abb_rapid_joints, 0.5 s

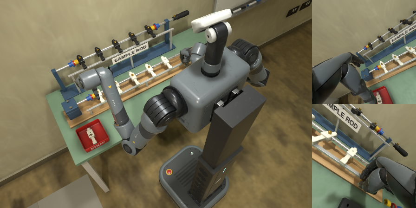R joints -15 34 -21 118 1 -62 43, 458 -280 113, -1 0 -100, 98 -17 -1, 4, tips 17 36 123, 24 57 124, 6 55 124, -13 42 57. L joints 8 21 13 137 24 -109 8, 468 336 372, 0 0 -100, -100 0 0, 96, tips 17 13 122, 29 -106 123, 6 -107 125, -18 -107 121. Torso joints 833. Base. Camera -323 515 1390, 44 -30 -85, -63 -78 -4
T_ROB_R: MoveAbsJ [-14.8,33.6,-21.2,117.5,0.7,-61.6,43.4], vmax, fine, tool0;
T_ROB_R: g_MoveTo 3.8;
T_ROB_R: Set_thumb [17.4,36.0,122.8];
T_ROB_R: Set_index [24.4,57.2,123.8];
T_ROB_R: Set_middle [5.6,55.4,124.3];
T_ROB_R: Set_ring [-13.4,41.5,57.3];
T_ROB_L: MoveAbsJ [8.3,20.5,13.0,136.8,24.0,-108.7,8.3], vmax, fine, tool0;
T_ROB_L: g_MoveTo 96.0;
T_ROB_L: Set_thumb [16.9,12.7,122.0];
T_ROB_L: Set_index [29.1,-106.0,123.5];
T_ROB_L: Set_middle [5.6,-106.9,124.6];
T_ROB_L: Set_ring [-18.0,-107.0,121.0];
Set_torso [833.4];
Set_base [0.0,0.0,0.0];

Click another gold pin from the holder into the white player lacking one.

T_ROB_R: MoveAbsJ [4.5,29.6,-26.7,108.2,4.9,-68.4,41.2], vmax, fine, tool0;
T_ROB_R: g_MoveTo 0.0;
T_ROB_R: Set_thumb [18.1,43.1,120.4];
T_ROB_R: Set_index [24.3,53.4,122.4];
T_ROB_R: Set_middle [5.6,50.7,122.3];
T_ROB_R: Set_ring [-13.4,42.6,56.3];
T_ROB_L: MoveAbsJ [8.3,20.5,13.0,136.8,24.1,-108.8,8.3], vmax, fine, tool0;
Set_base [-0.1,0.0,0.0];
